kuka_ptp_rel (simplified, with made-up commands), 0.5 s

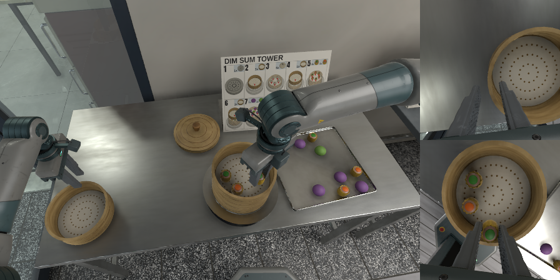R joints 115 0 -90 106 -66 84 -114, 409 128 212, 0 0 -100, 61 -79 0, 29. L joints 85 87 -78 87 89 -97 -81, 464 700 96, 0 0 -100, -99 -16 0, 34. Torso joints 579. Base. Camera 122 256 802, 57 1 -82, 0 -100 -1

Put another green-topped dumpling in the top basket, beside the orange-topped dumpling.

R: PTP_REL {A1 -3.25, A2 -0.68, A3 -3.72, A4 2.59, A5 -4.90, A6 -3.52, A7 2.39}
R: GRIP(43.9)
L: PTP_REL {A1 -0.08, A2 0.09, A3 -0.06, A4 0.10, A5 0.02, A6 0.16, A7 0.02}
SET_torso({t1 1.1})
